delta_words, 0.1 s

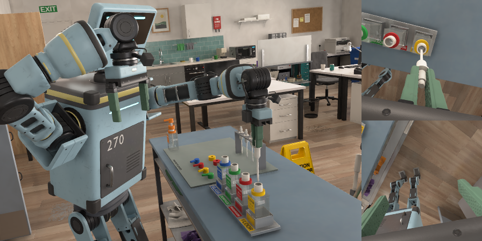R -143 180 825, 0 100 0, -49 0 -87, 110. L 219 360 1008, 0 100 1, 27 1 -96, 11. Base. Camera 1515, -2 25 97, 100 9 0

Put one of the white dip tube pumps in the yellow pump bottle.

R right 0 L right 1 down 17 near 1 close 11 B500500500
